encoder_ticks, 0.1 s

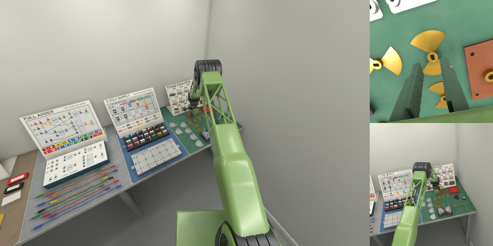R joints -6 65 79 0 37 -113, 1011 97 41, 0 0 -100, 87 49 0, 27. Torso joints 816. Base. Head -1 44. Camera 23 193 919, 72 -1 -69, -2 -100 0
1982,2787,2941,2047,2464,760,27,816,0,0,2048,2035,2543

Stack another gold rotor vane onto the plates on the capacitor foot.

1982,2789,2942,2048,2457,760,27,816,0,0,2048,2033,2544
